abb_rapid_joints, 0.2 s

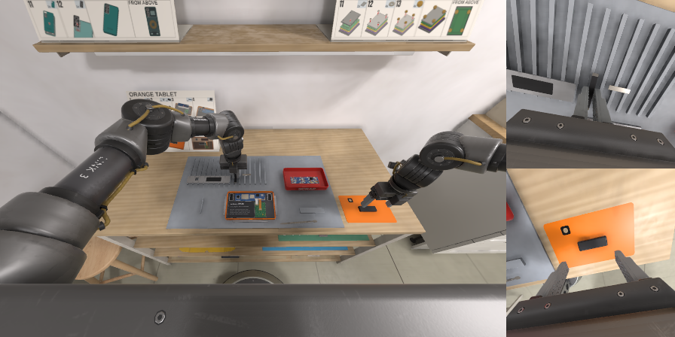R joints 98 66 -124 109 -63 -5 -50, 415 -471 80, 0 0 -100, 1 -100 0, 86. L joints 84 2 -116 64 -64 6 -25, 584 81 31, 0 0 -100, 1 -100 0, 10. Torso joints 781. Base. Head 0 52. Camera 126 0 669, 61 0 -79, 0 -100 0
T_ROB_R: MoveAbsJ [97.5,65.9,-124.0,108.7,-63.5,-5.5,-49.9], vmax, fine, tool0;
T_ROB_R: g_MoveTo 85.6;
T_ROB_L: MoveAbsJ [84.4,2.2,-116.1,63.6,-63.7,5.9,-25.3], vmax, fine, tool0;
T_ROB_L: g_MoveTo 9.6;
Set_torso [780.7];
Set_base [0.0,0.0,0.0];
Set_head [0.0,52.1];

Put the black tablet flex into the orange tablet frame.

T_ROB_L: MoveAbsJ [84.7,1.5,-113.7,70.7,-65.8,2.3,-18.6], vmax, fine, tool0;
T_ROB_L: g_MoveTo 8.0;
